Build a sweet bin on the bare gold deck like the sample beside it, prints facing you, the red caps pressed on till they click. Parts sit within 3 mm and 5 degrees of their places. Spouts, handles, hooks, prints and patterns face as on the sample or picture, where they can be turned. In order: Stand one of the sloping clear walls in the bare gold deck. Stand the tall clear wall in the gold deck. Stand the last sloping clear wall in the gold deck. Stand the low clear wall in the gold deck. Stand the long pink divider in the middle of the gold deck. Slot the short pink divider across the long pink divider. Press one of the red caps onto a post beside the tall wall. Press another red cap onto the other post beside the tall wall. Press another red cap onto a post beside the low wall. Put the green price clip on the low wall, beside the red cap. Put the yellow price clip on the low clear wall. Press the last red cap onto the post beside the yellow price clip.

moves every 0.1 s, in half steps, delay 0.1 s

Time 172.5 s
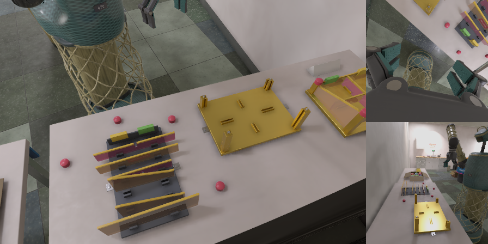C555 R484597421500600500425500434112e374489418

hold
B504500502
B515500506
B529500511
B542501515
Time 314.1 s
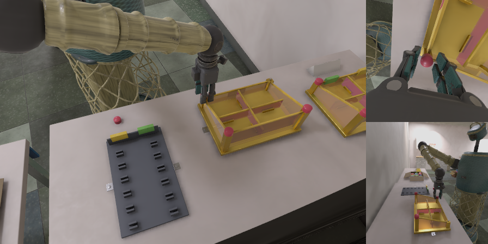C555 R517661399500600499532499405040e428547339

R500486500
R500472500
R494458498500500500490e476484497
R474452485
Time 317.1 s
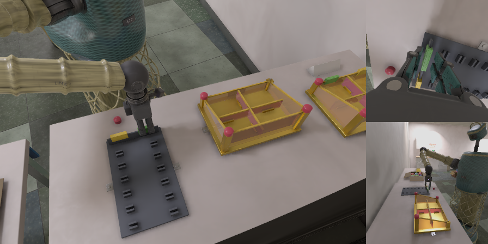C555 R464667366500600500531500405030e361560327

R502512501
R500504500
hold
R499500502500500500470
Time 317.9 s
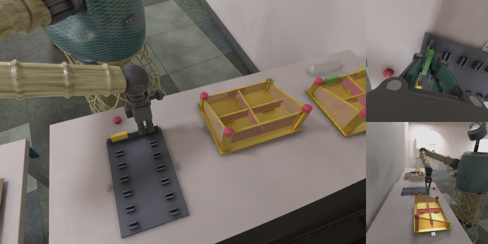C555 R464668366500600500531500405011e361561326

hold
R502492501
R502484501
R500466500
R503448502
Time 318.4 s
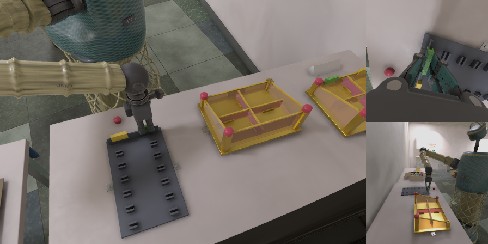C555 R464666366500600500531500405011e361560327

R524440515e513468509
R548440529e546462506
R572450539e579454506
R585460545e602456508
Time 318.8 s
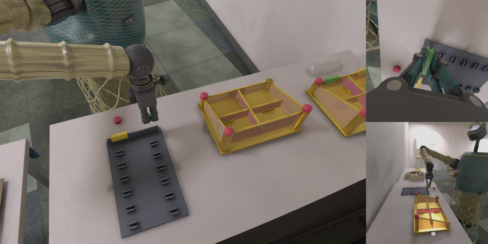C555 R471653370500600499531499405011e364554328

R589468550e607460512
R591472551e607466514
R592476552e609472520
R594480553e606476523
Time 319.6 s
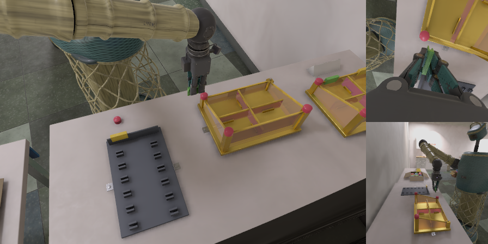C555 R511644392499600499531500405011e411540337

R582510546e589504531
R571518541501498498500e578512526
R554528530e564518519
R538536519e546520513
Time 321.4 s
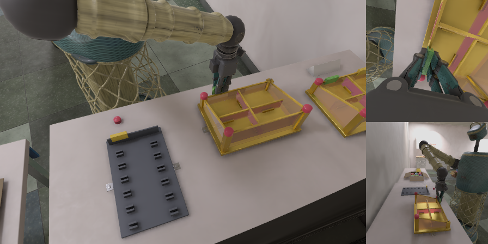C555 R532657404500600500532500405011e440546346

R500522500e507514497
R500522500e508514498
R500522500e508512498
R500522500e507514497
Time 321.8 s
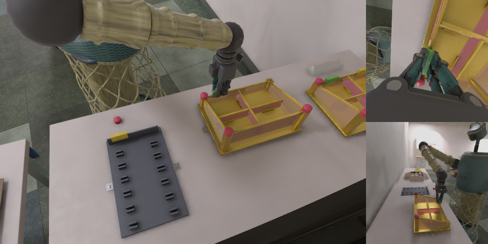C555 R532662404500600500532500405011e442549345

R500522500
R500514500
R500512500
hold
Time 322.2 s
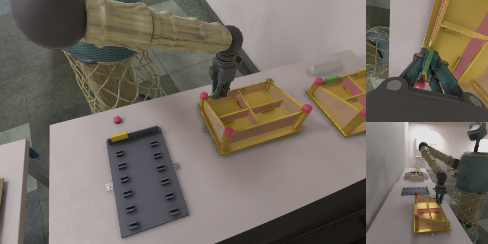C555 R532664404500600500532500405011e443550345

R500512500500502500500
hold
hold
R500508500
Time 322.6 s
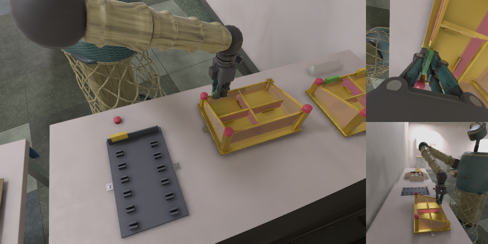C555 R532664404500600500531500405011e443550345

R500504500500500500515
R500502500
hold
R500498500
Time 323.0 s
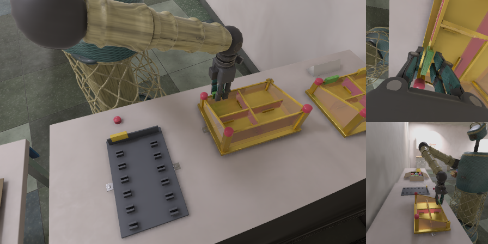C555 R532665404500600500531500405026e443550345

hold
hold
hold
R500494500
R500486500
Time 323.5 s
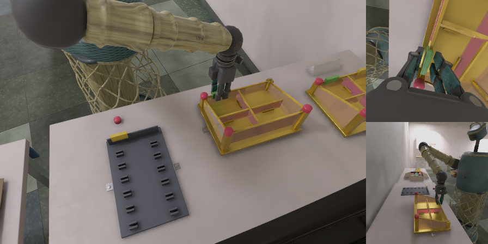C555 R532664403500600500531500405026e443549345

R499470502
R496454500e481480500
R474446488e457476489
R447448475500500500504e433472478
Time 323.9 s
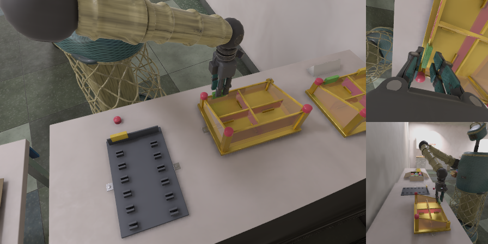C555 R531657403500600500532500405026e440546345

R424460463e414476471
R412472455e402484468
R406484454e397494467
R405490456e396498469
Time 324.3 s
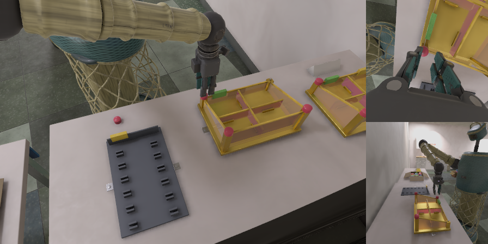C555 R514649395501600500532500405030e422541340

R404494453e394504472
R404498453e390510475
R404502453e390516479
R404504453e388520482
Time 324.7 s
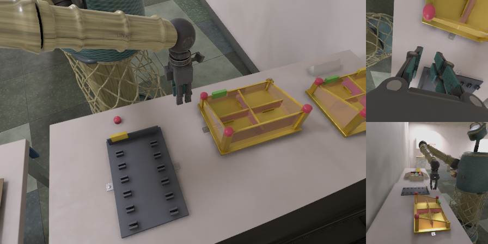C555 R493647384501600500531500405030e398542333

R404506453e384524488
R403508454e382532491
R404512453e382542495
R404514453e379546500
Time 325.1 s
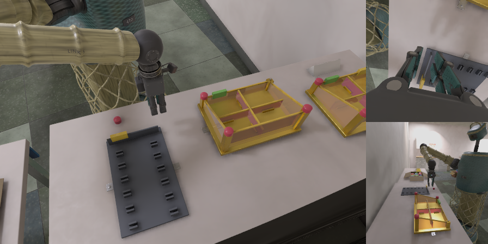C555 R470649373501600500531500405030e364550330

R406516454e377554507
R408520455e381560511
R415524458e390564515
R427526462e405564518
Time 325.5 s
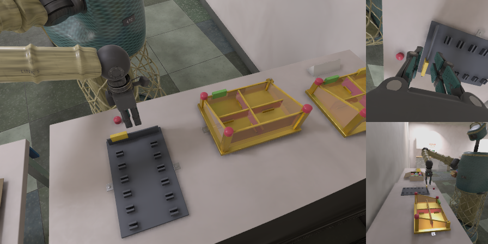C555 R450653363501600500531500405030e337564332

R445528472e431554515
R461528482
R482520491
R495510497
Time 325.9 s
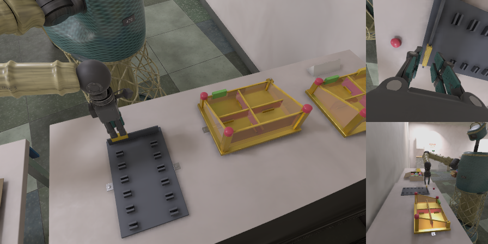C555 R441659358500600500531500405030e327572334

R500504500
hold
hold
hold
hold
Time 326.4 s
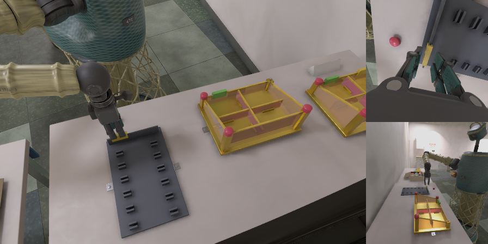C555 R441659358500600500531500405030e326573334

R502510501
R502520501499498502500
R503528499
R501530498
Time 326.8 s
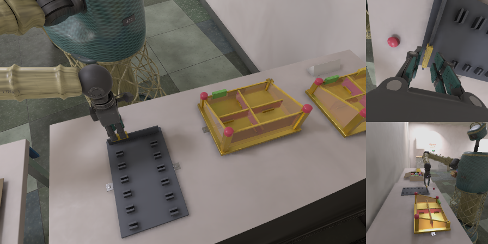C555 R441662358499600500532500405030e327573334

R500528500
R499522502
R501512503
hold
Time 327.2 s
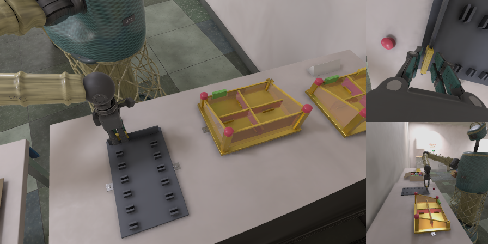C555 R441668358499600499532500405030e330573333

hold
R500500500498500499470
R500500500
hold
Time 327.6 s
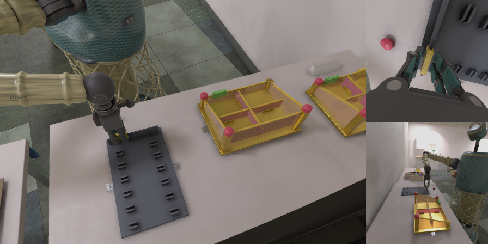C555 R441669358499600499532499405024e330573333

hold
hold
hold
R502492501
R502484501500500500500
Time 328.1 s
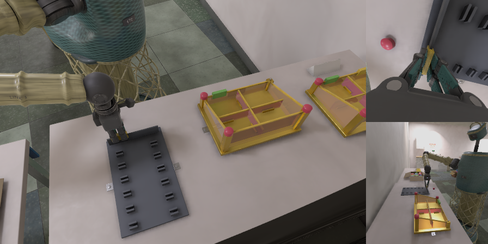C555 R441668358499600499532499405011e329573333

R500466500
R503450502e488492507
R529446514e527470496
R556452527e569444485
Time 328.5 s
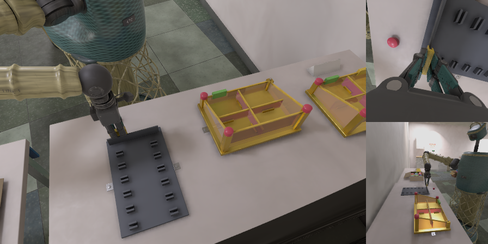C555 R442660359500600499532499405011e328572334

R580462535e603430481
R590472541e618430483
R593476543e622436488
R595480544e623446494
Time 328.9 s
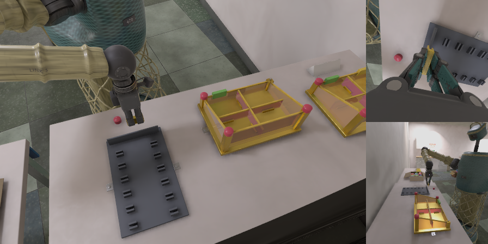C555 R459652366499600498532499405011e348558330

R598482544e621454500
R600486545e621460504
R600486545e618468509
R598488544e615474514
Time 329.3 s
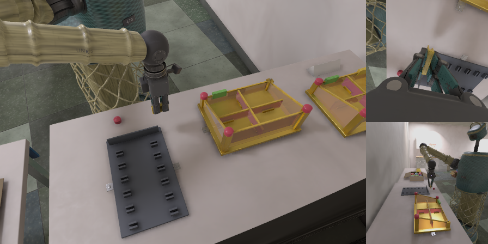C555 R480649376499600499532499405011e376547330

R599488542e611476519
R601490543e609484520
R600492545e606490523
R600492545501502498500e603492528
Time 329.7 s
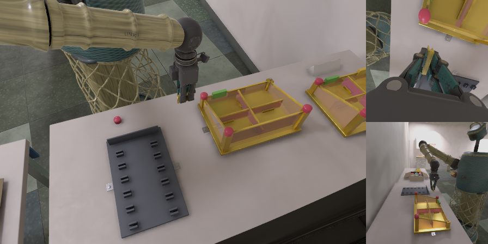C555 R502647386499600499532499405011e402541334

R599494542e599496530
R599496542e597500534
R599496542e595504537
R599498542e594508539
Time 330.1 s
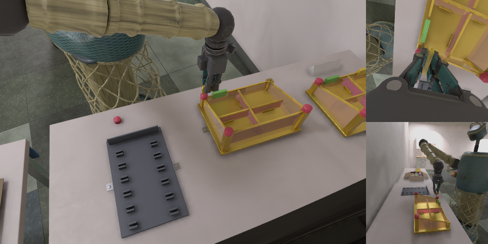C555 R527645397499600499532500405011e430540343

R599500542e593514541
R599502542e588514545
R597506541e587518546
R594508542e581518547
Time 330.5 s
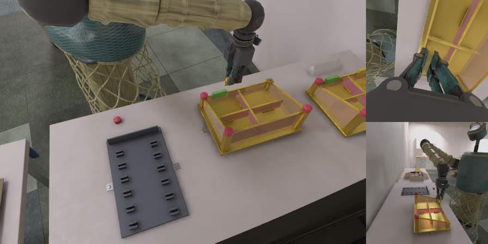C555 R545646405499600499532500405011e445543350

R586512536e573522545
R578516531e563528538
R563518524e552524533
R549520520e542522527
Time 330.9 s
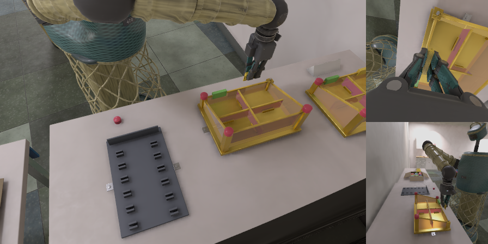C555 R565650414499600499532500405011e465549362

R533520512
R518522505
R509516501
R503508499
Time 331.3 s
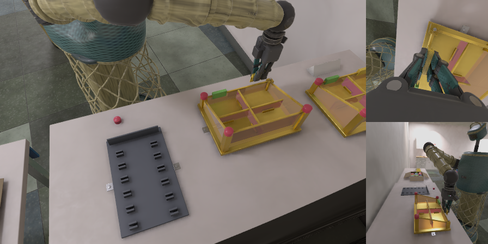C555 R570654416499600499532500405011e469552365

hold
hold
hold
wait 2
R500508500
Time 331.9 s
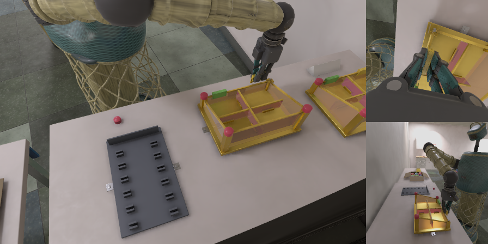C555 R570654416500600499532499405011e470553365

R498516499
R498518499
R500518500
R502520501e506516499
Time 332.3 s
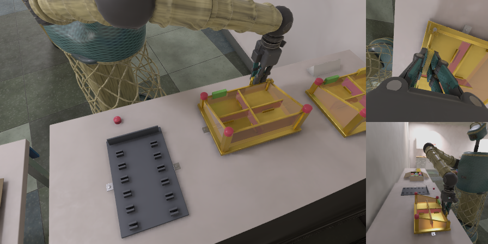C555 R570657416500600499532499405011e470554365

R500524500e507518497
R500524500e506514499
R500522500e506514499
R500522500
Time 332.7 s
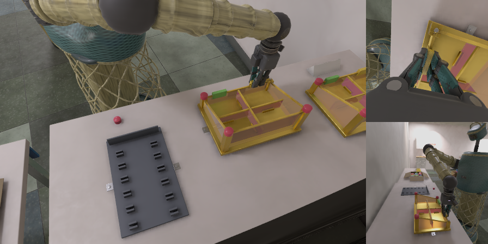C555 R570662416500600499532500405011e472557365

R501522498
R500516500
hold
hold
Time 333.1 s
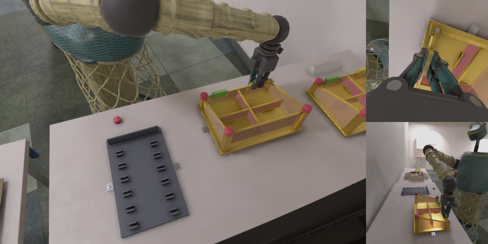C555 R570664416500600499532499405011e472558365

R499508497
R498504499500500500515
R500502500
hold
R500498500
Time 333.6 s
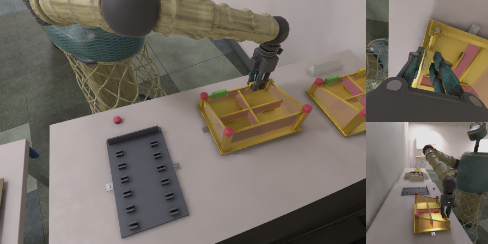C555 R570665416499600500532500405027e472558365

hold
hold
R500486500
R499470502
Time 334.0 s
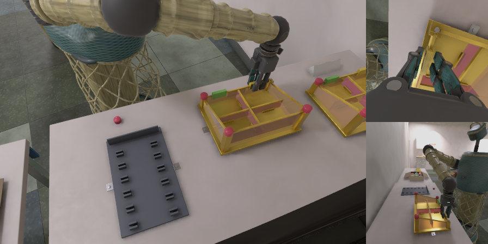C555 R570665416500600499532500405026e472558365

R499450502e490476501
R500438500e486472500
R500444500e487474501
R499462502e492482502
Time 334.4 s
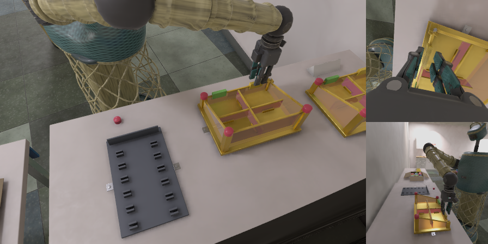C555 R570653416500600499531499405026e469552365

R502480501e497492501
R502494501
hold
hold
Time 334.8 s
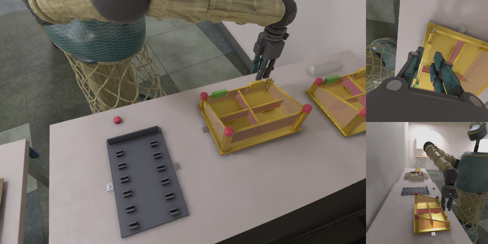C555 R570650416500600499531500405026e469551365

B499500500
B491500500
B476500500
B461500500
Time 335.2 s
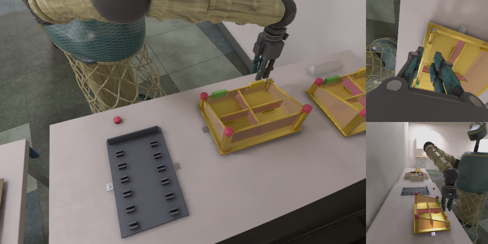C555 R569650417499600500532500405026e468551366

B453500499
R493492507 B452500499
B458500499
B471500500
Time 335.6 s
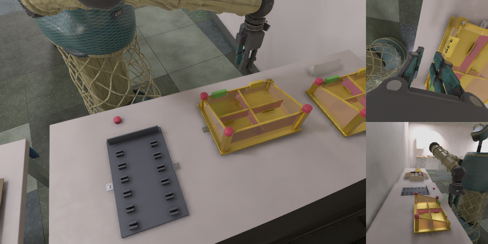C555 R554649431500600499532499405026e454551379

B487500500
hold
hold
hold
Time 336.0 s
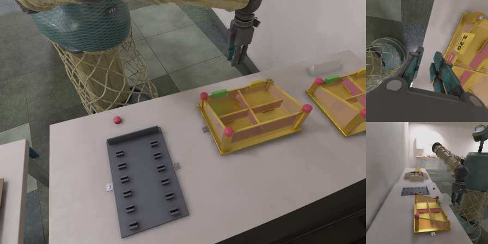C555 R549649435500600499531499405026e448551384

hold
R496494500500500500520
R492490495
R474484488
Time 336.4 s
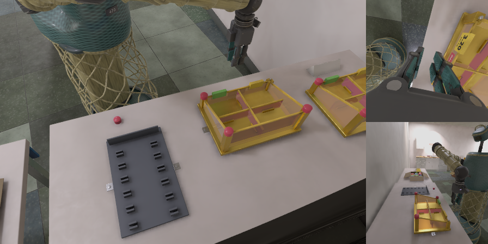C555 R549649435500600499532500405038e447550383

R453480481
R431484470e441478459
R415488462e428482449
R407494457e418480447
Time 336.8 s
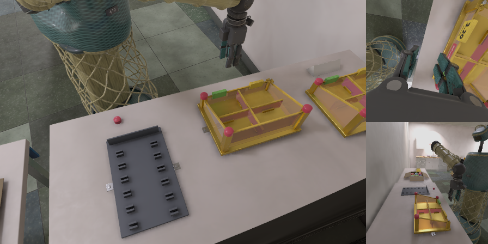C555 R540646431500600499532499405046e439546378

R402496456e414480449
R399500457e410484452
R398502456e409488453
R399504454e405492456
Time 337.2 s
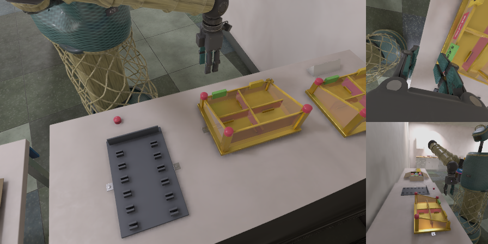C555 R519645421500600499532499405046e420542367

R399506454e404498457
R401506455e402500461
R401508455e401500465
R401510455e399506468
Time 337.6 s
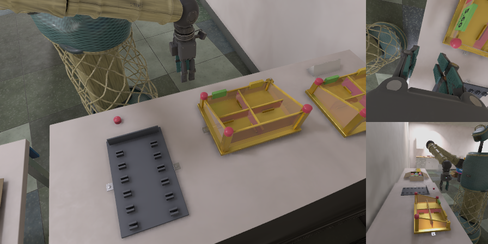C555 R496646411501600500532500405046e399541358

R401510455e395512471
R401512455e391518473
R401514455e388518478
R402516456e388522482
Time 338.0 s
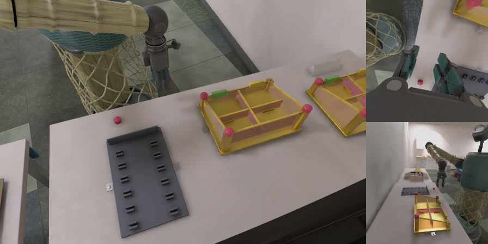C555 R475648401500600500532500405046e375543351

R402516456499500502500e383528486
R402518456e382534491
R402522456e380542494
R410524459e387546499
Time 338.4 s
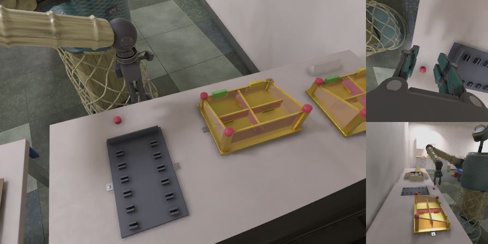C555 R453652392501600500532499405046e349550348

R421526464
R441526474
R459526483499500502500
R478518490
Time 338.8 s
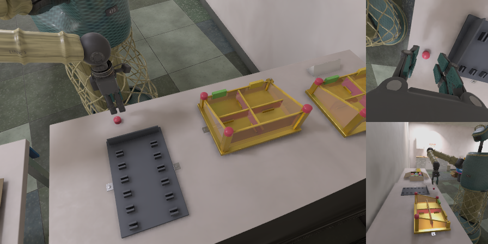C555 R435658384501600500532500405046e325561349

R492510495
hold
hold
R502500501
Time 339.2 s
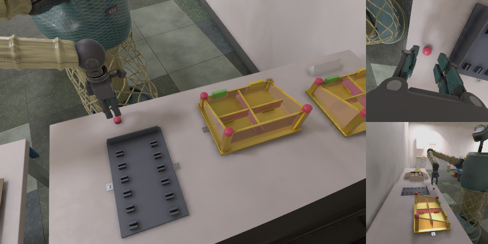C555 R433660382500600499532499405046e324562349

hold
hold
hold
R502514501
R503528502
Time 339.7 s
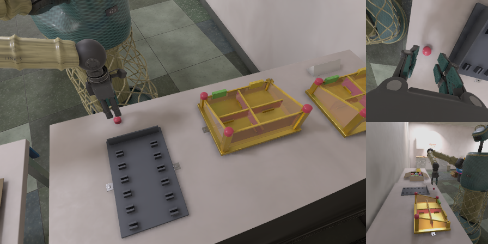C555 R433660382500600499532499405046e324562349

R502538501e513518491
R503544499501500498500
R502544501
R500540500
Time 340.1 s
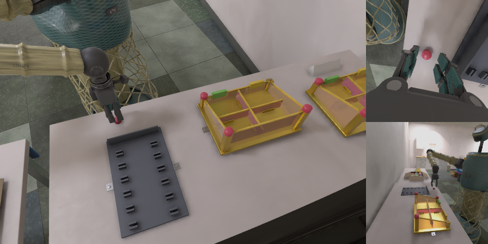C555 R433668383500600500532500405046e327565347

R499534502
R500528500
R500516500
hold
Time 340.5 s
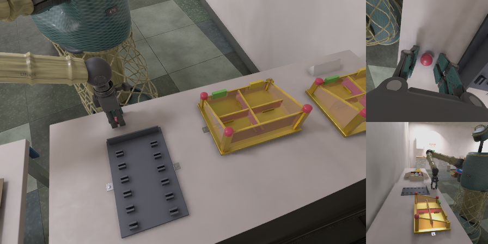C555 R433677382500600500532500405046e330567346

hold
R501500503500500500460
R501500503500500500460
R500500500500500500460
